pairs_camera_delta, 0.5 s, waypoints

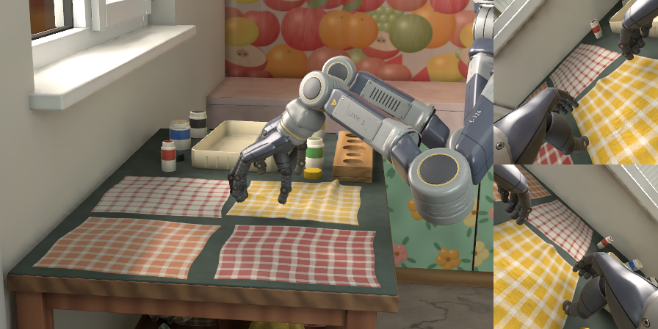R 69 9 1731, -3 96 27, -99 -5 9, 60, tips 14 9 124, 22 85 126, 3 84 126, -12 83 122, -28 86 110. L 30 57 1549, -2 96 26, 95 10 -31, 61, tips 14 -9 123, 22 -85 126, 3 -84 126, -12 -84 122, -28 -85 110. Base. Camera 1278, 0 -97 -26

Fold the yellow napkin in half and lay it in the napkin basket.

R: position x=+52 y=+9 z=-8 rotation rx=+0.0 ry=-1.0 rz=-0.7 grip=-2 thumb thumb_x=+1 thumb_y=+1 thumb_z=+1 index index_x=-2 index_y=-1 index_z=+0 middle middle_x=+0 middle_y=-1 middle_z=+0 ring ring_x=+0 ring_y=+0 ring_z=+0 little little_x=+0 little_y=+0 little_z=+0 | L: position x=+52 y=+8 z=-8 rotation rx=+0.0 ry=+0.1 rz=-0.1 grip=-1 thumb thumb_x=+0 thumb_y=-1 thumb_z=+1 index index_x=+0 index_y=+1 index_z=+0 middle middle_x=+0 middle_y=+0 middle_z=+0 ring ring_x=+0 ring_y=+0 ring_z=+0 little little_x=+0 little_y=+0 little_z=+0 | base forward=+0 left=+0 turn_left=+0.0
